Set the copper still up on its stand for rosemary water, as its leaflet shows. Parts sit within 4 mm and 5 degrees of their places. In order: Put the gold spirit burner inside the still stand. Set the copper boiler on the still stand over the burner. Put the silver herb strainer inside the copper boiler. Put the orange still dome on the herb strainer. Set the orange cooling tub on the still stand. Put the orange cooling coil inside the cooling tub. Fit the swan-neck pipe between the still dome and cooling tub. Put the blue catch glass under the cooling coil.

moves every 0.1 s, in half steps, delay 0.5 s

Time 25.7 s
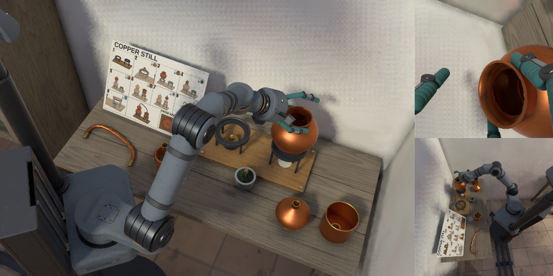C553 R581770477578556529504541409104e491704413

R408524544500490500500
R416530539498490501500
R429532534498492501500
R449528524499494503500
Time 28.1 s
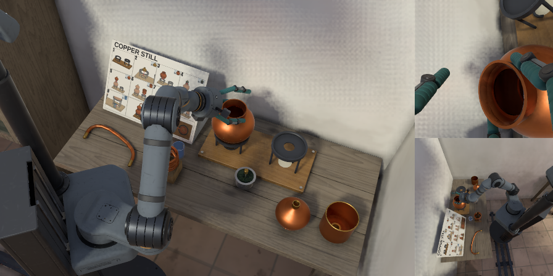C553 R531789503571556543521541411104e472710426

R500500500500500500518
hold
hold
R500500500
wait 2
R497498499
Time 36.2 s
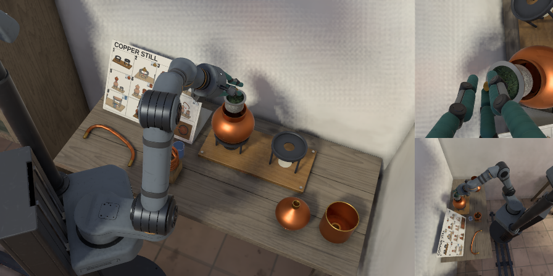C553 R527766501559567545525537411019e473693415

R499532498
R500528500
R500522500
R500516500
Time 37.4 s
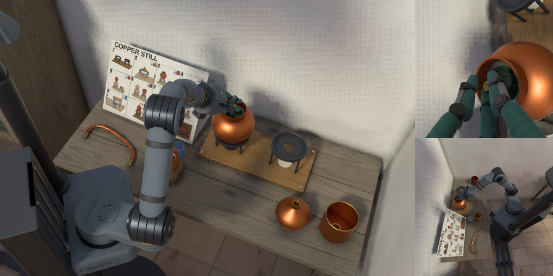C553 R527787500558568544526537410019e474703420

hold
R497492497
R494482490500502500500
R491472476500504500500
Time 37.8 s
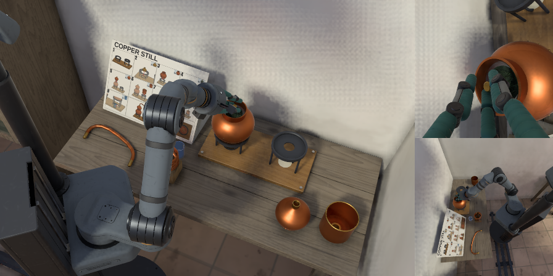C553 R527787500558568544526537411027e474703420

R491464461500508500500
R503468437500514500500
R518478418498518501526
R533494408498522501500
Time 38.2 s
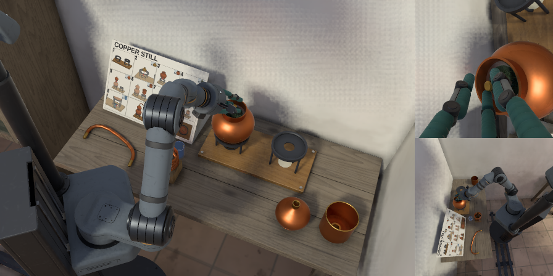C553 R527786500558568544525537410030e474702420

R544508404500524500500
R551518403500524500500
R553522403500524500500
R552528407499524498500
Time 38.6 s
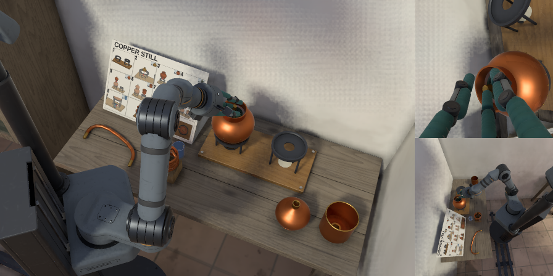C553 R526779489562568540519537409030e472697413

R554532406497524499500
R557534409498524501500e516514481
R560536411500524500500e520522484
R557538414500522500500
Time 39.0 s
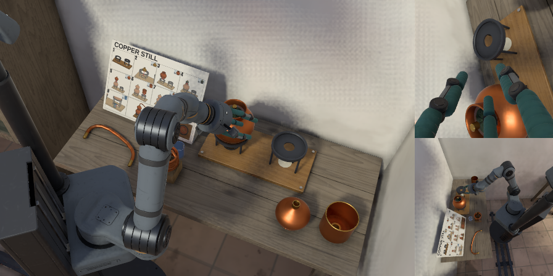C553 R536781468567568529503537407056e472695403

R556542418500522500500
R560548421499524498500
R561552423499524498500
R555550436500520500500
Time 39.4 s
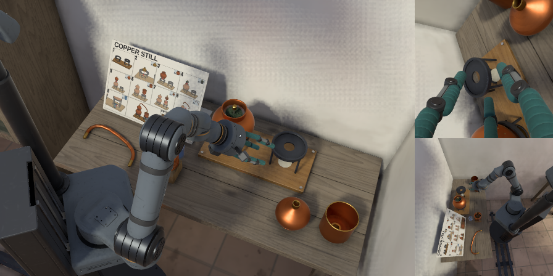C553 R547787450571568517488536408056e475697398

R549548449502518499500
R538540466501514497500
R525528482499510498500
R510512492
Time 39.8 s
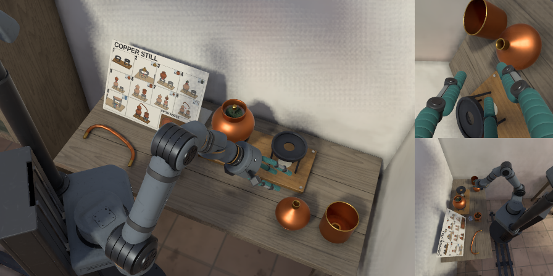C553 R560796432574568505472536411056e482702396

hold
R498500501
hold
hold
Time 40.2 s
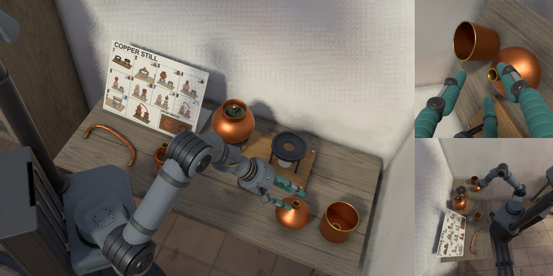C553 R570807420574567495460537416056e491711397

hold
R504504500
R509510501
R516518502
R518522502
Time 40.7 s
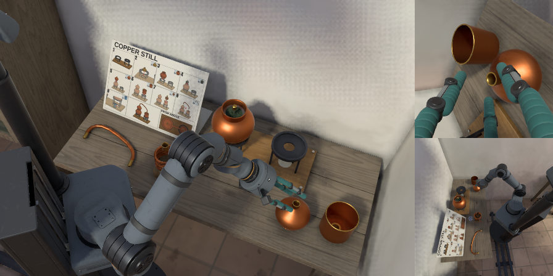C553 R572808419574567493459537417056e492712398

R517524500
R515522501
R511516500
R506510500
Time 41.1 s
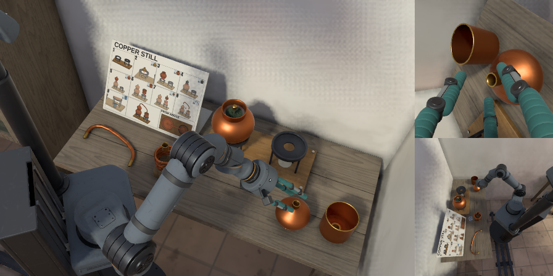C553 R573810419574567493459537417056e493713398

R504506499
hold
hold
R500498500500498500464
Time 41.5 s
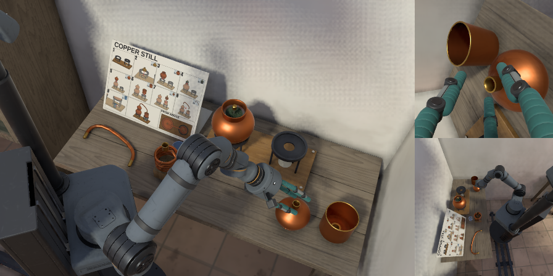C553 R576815420574567493459537417056e496718400

hold
hold
hold
hold
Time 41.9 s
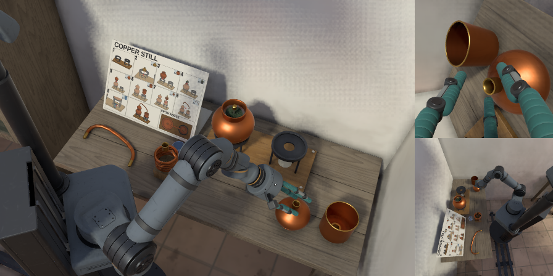C553 R577816419574567493459537417056e497719400

hold
R500500500
hold
hold
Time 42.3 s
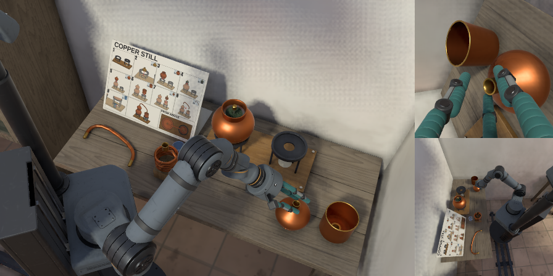C553 R577816419574567494459537416039e497719400

hold
R500498500
R500492500
R498480501
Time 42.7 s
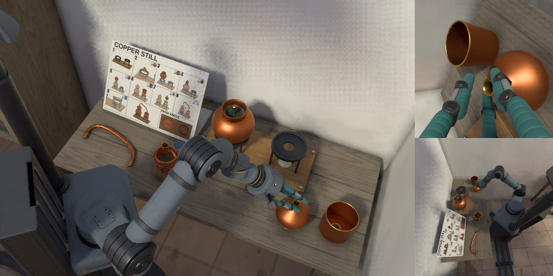C553 R577816419574567494459537416030e497719399

R498458505500496500500
R494438511502492499500
R486424520500488500500
R479416534500482500500
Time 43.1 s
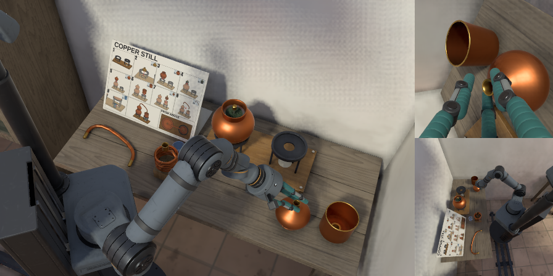C553 R577816419574567494459537416030e497719399

R474414549500478500500
R468416555499478498500
R462422564499478498500
R458428570500476500500
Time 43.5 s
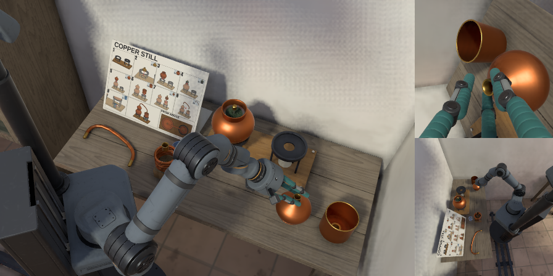C553 R576805421574567497463537415030e495713397

R455432573502476499500
R455436573502476499500
R456438575499476498500
R454440580499476498500
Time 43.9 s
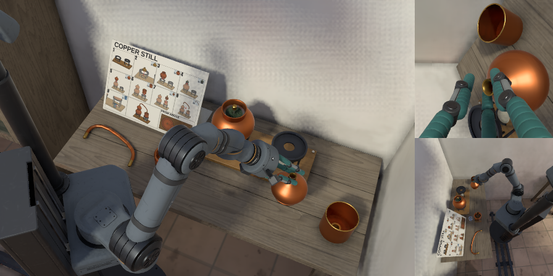C553 R571790430574567507475537410030e487700393

R452444581500476500500
R451446579502476499500
R452446581502476499500
R450450581502476499500
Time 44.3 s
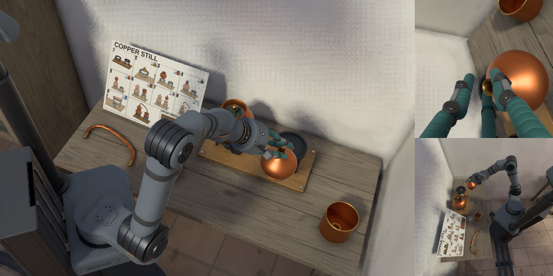C553 R560773447571567522494537407030e480692391

R449454584500476500500
R449456584499476498500
R449464584501476497500
R447472585502476499500
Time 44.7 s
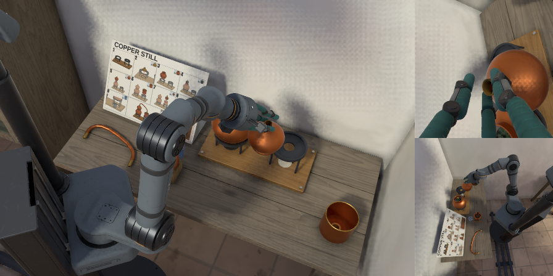C553 R550761464565567535511537408030e476688392

R452486576502478499500
R459498565502480499500
R470508546502484499500
R482510526502490499500
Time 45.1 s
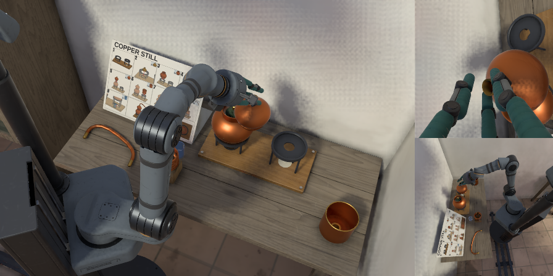C553 R539752483558568546527537411030e474687396

R491506510
hold
R499500498
hold
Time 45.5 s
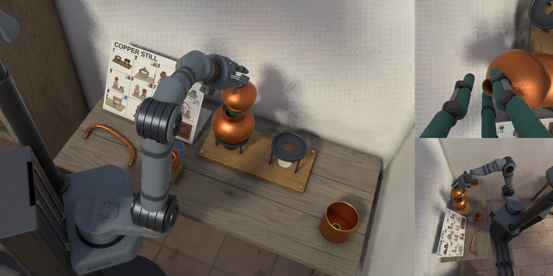C553 R529750499550567554541537417030e474687403

hold
R501504497498500501500
R502512499497500503500
R502524499498500505500
R502534499
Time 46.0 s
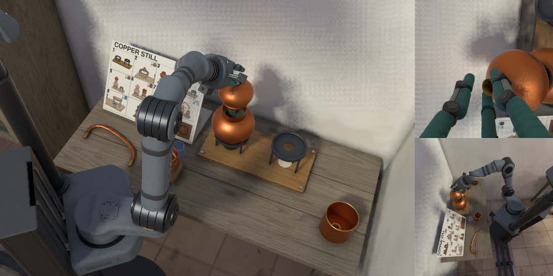C553 R527752501549567556543538418030e474688405

R501536497499500503500
R499534498
R500526500
R499520498
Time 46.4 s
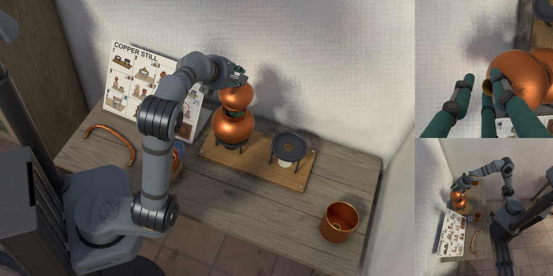C553 R527754501547568555543537418030e474688406

R499510498
R499506498e502508499
R501506497498500501500
R501506497
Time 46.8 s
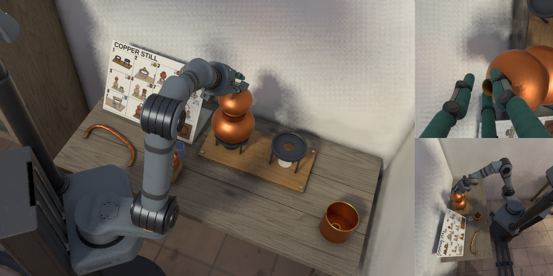C553 R528762501546570555542538417030e475689408

hold
hold
R500500500500500500500
hold
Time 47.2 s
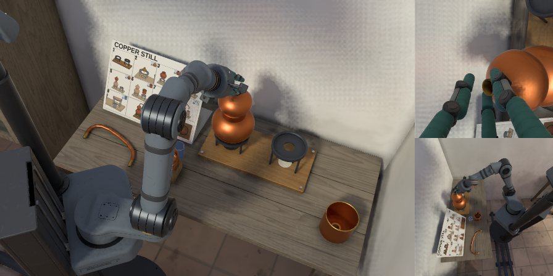C553 R528763501547569555542537417030e476691409

hold
hold
R500498500
hold
hold
hold
R500500500500500500512
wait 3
R499500498
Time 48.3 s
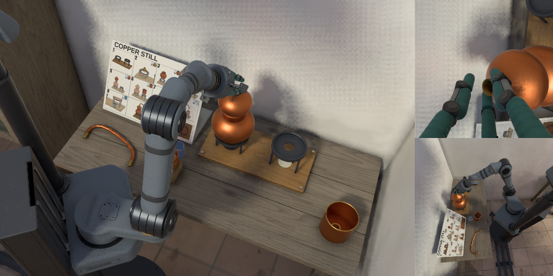C553 R528763501546569555543537417030e476691408

R498496494
R498490488499502503500
R499480475499504503500
R506474461499508503500
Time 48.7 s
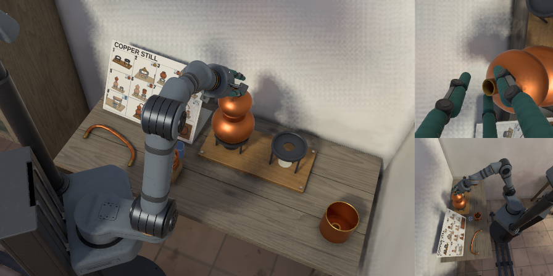C553 R528763501546569555543537417042e476691408

R523480442498512505500
R542492430497516508500
R559510424495518510500
R568524425495518510540
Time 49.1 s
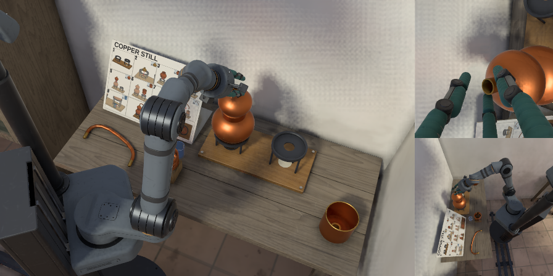C553 R527761499546570554542537417042e475690407

R568532427495520508540
R569536429495520508540
R570538430495520508540
R570538432495520508540
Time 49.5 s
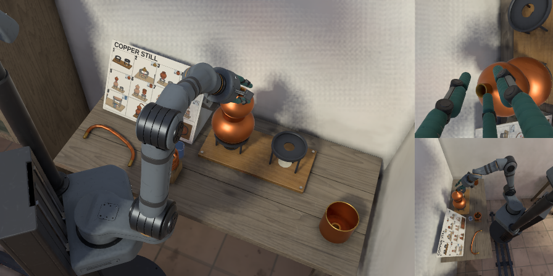C553 R533758486548573549532537413042e475688399

R569540433497520508540
R570542432497520508540
R569542435497520508540
R571544434495522508538
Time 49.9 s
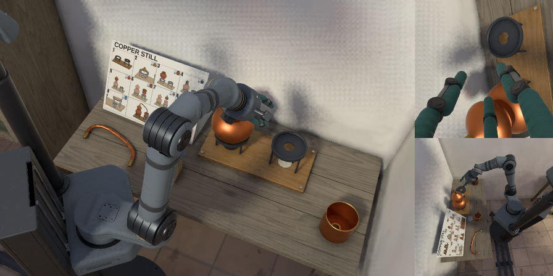C553 R548765470549578539516536408059e479688396

R570546437495520508500
R570546437495520508500
R568546437497520508500
R569548439497520508500
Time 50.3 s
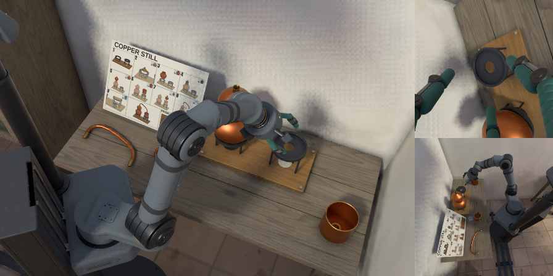C553 R564774455548582529500534406095e487691396

R569550439497520508500
R567552440494520507500
R567554440494520507500
R567554444496520506500
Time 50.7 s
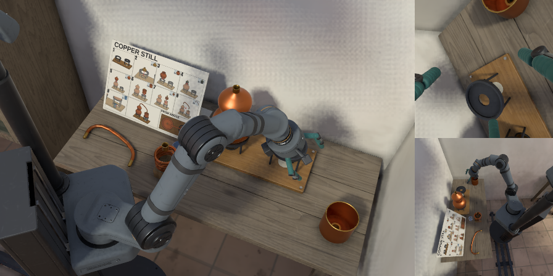C553 R579785441546587519483530406128e498697397

R567558444497520508500
R562560448496518506500
R556562455496518506500
R547558465495516504500
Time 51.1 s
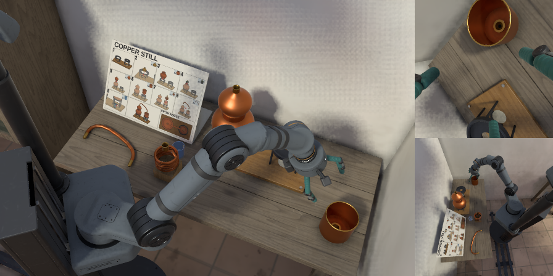C553 R593796428542590510467525409128e511706398

R531544480497512503500
R519528488498508501500
R509512496
hold
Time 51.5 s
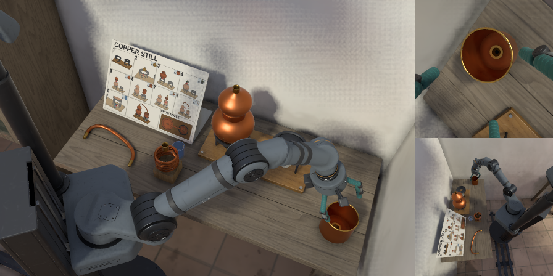C553 R606807417537593503454520414128e525720398

hold
R500498500
hold
R500502500
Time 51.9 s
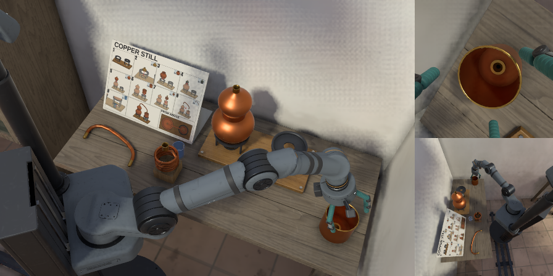C553 R613818411533594497445517418128e533733400

R503506501
R503512501
R503522501
R502528499
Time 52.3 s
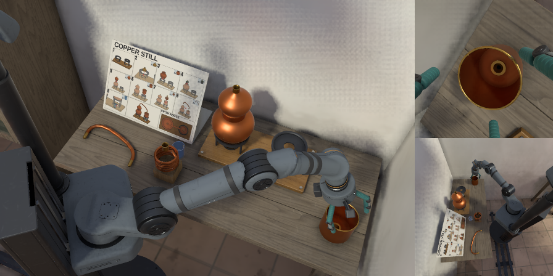C553 R613818411533594497445517418128e533733400

R502532499499498498500
R504530500
R504530500
R506528500
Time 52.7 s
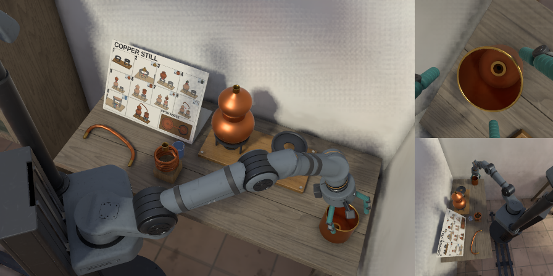C553 R614820411534594497445517418128e533734400

R506524500
R504520499
R502516499
R502510499
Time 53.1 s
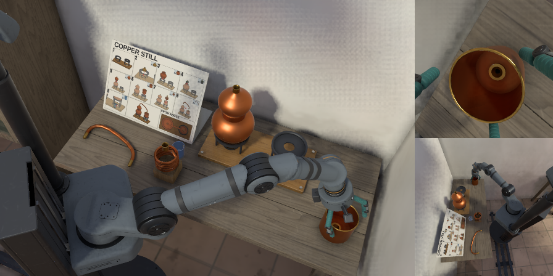C553 R614827411534594497446517418128e534738400

hold
hold
R500500500500500500477
hold
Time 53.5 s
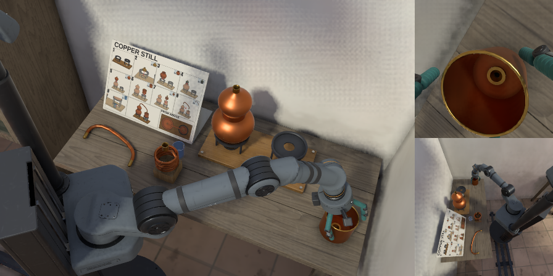C553 R615832411534594497446517418128e536742401

hold
hold
hold
hold
hold
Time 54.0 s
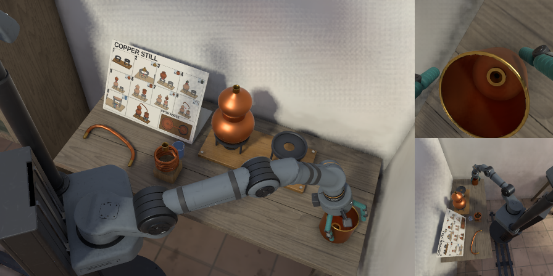C553 R615833411534594497446517418128e536743401

hold
hold
R500496500
R500488500
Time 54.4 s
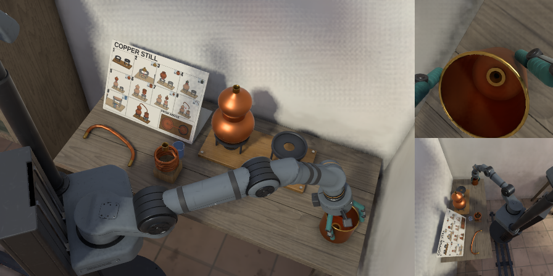C553 R615833411534594497446517418117e536743401

R500468504
R497448510500498500500
R487432522500494500500
R479426536500490500500
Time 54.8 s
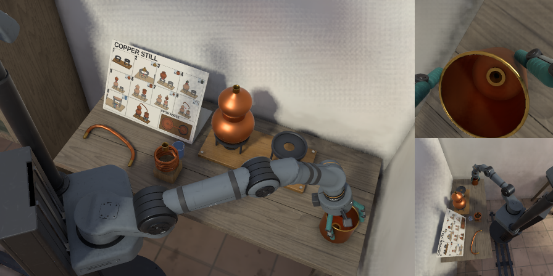C553 R615833411534594497446517418116e536743401

R473428551500488500500
R465436565500488500500
R461442573498488501500e468462529
R458446574499488503500
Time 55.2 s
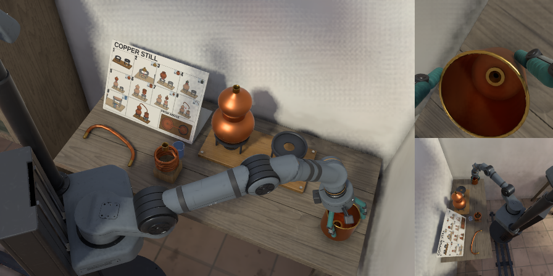C553 R615827412534594497447517417115e535739401

R458452574501488502500
R456456581502486499500
R455460584500486500500
R452462583500488500500
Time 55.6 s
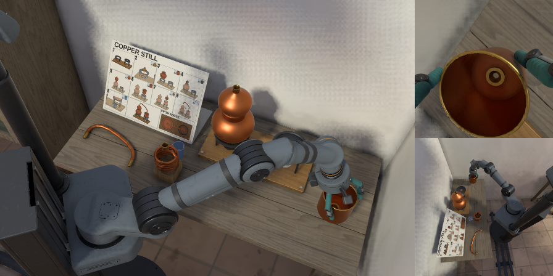C553 R610814421535594500453517414115e529727405

R454466582500488500500
R453470584500486500500
R455478584500486500500
R452486587500486500500
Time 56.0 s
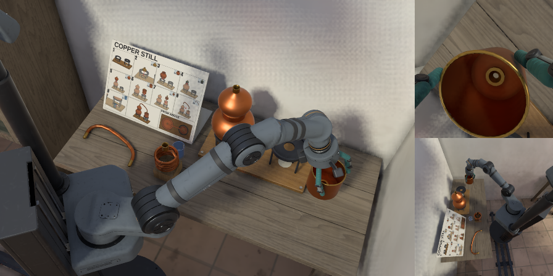C553 R600802439534594503463517409115e523720412

R455498579500488500500
R462508568500488500500
R474516549501490502500
R484518530503494501500
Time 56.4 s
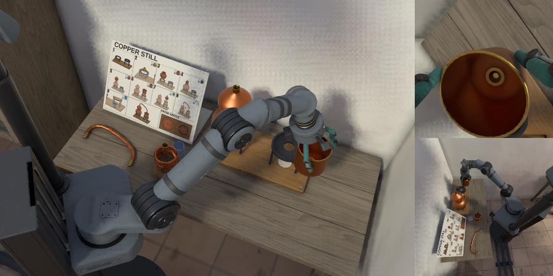C553 R590794458534594506472517405115e517716421

R492512514
hold
R497498499
hold
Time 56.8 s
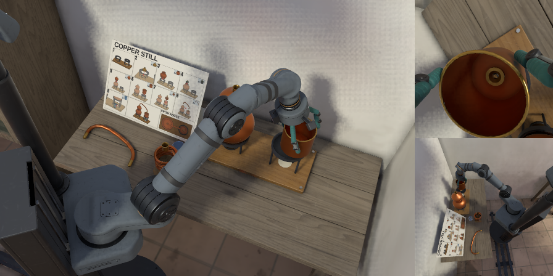C553 R581794475533594509481516403115e512716431

hold
R499500498498500501500
R499504498
R497510499498500501500
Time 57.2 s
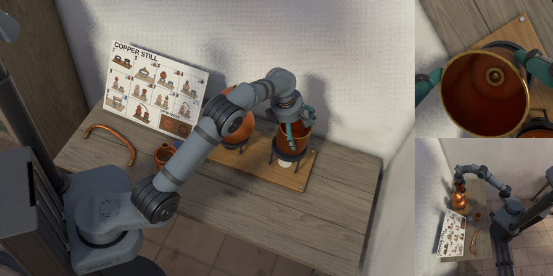C553 R579797479532594511484517403115e512718433

R495514498498500501500
R495516498
R497514499498500501500
R499510498
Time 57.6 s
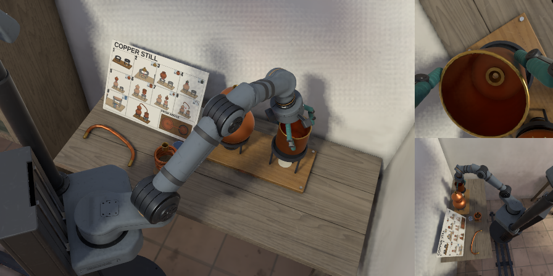C553 R579798479532594511484516403115e512718433

R500504500
R499504498
hold
hold
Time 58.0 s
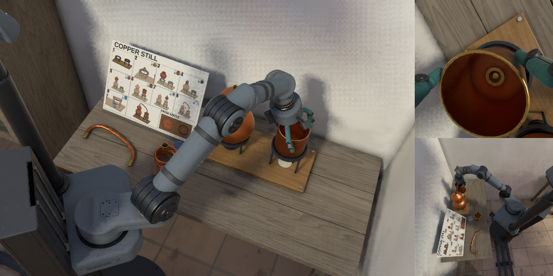C553 R578800479531594509484515403115e512719433

R500498500
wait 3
R500500500500500500513
hold
hold
